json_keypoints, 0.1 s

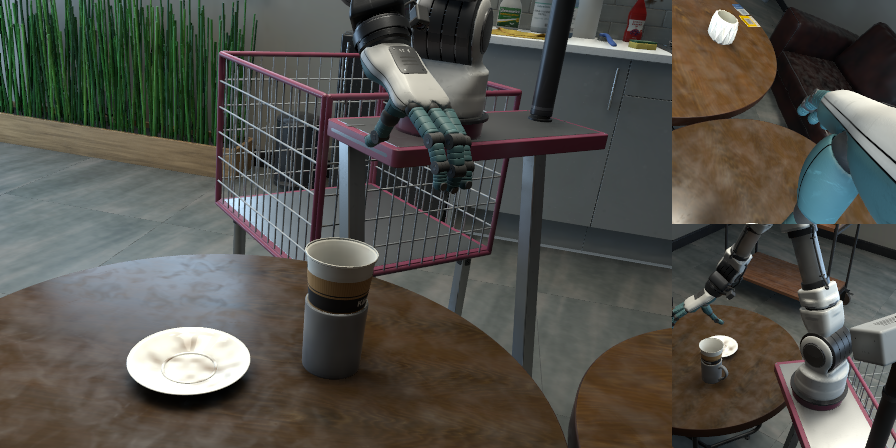R 607 -420 910, 0 0 -100, 100 0 0, 96, tips 15 -36 106, 21 130 107, 4 130 108, -13 131 105. Camera 1170 -877 1117, -78 51 -36, 51 85 9
{"arm": {"points": [606.9, -420.1, 1029.6, 548.7, -419.8, 909.7, 664.7, -419.8, 909.5], "thumb": [15.4, -36.2, 106.4], "index": [21.0, 129.9, 106.9], "middle": [3.8, 130.0, 108.2], "ring": [-12.7, 130.5, 104.9]}}

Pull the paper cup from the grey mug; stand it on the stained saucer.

{"arm": {"points": [601.7, -423.2, 1024.9, 544.4, -420.5, 904.6, 660.3, -425.6, 905.2], "thumb": [15.4, -36.5, 106.1], "index": [21.0, 130.1, 106.8], "middle": [3.9, 129.7, 108.7], "ring": [-12.6, 130.8, 105.0]}}
